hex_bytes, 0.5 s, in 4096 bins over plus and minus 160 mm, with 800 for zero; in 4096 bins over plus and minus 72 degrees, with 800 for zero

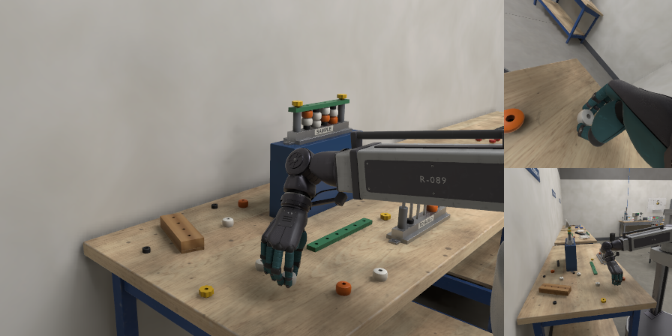R 77 482 905, 0 100 0, -46 0 -89, 25, tips 15 28 122, 21 68 123, 4 68 123, -12 63 119, -28 65 108. Base. Camera 526, 0 27 96, 100 0 0

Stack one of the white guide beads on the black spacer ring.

8B42836CE7FC7FEA28E2B8047E58037FF81A8027F981B805800800800800800800800800800
